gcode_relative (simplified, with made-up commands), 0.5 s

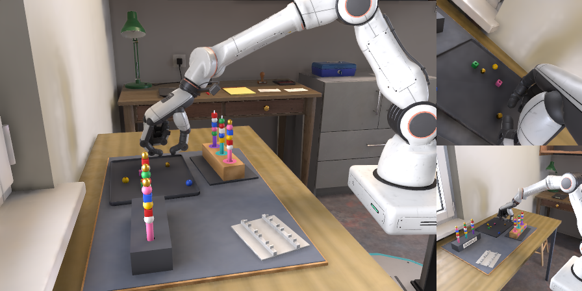R 754 -26 44, 0 0 -100, 95 30 0, 7, tips 24 46 154, 25 87 157, 9 61 105, -14 58 94, -30 56 84. Base. Camera 623 981 427, -2 -94 -33, -100 2 0

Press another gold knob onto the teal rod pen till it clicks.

G91 G1 X-1.1 Y4.6 Z-15.5
